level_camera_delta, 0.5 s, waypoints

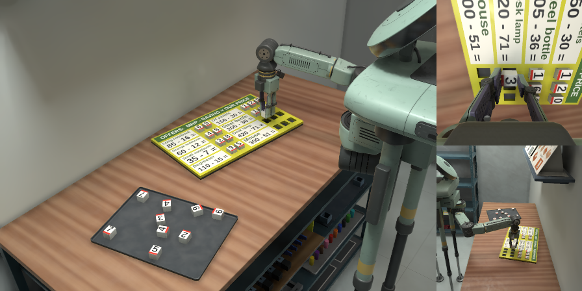R 148 956 1607, 0 100 -1, -63 1 78, 30. Base. Camera 1025, -2 57 82, 100 4 0

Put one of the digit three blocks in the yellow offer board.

R501506502501499500494 B500500500
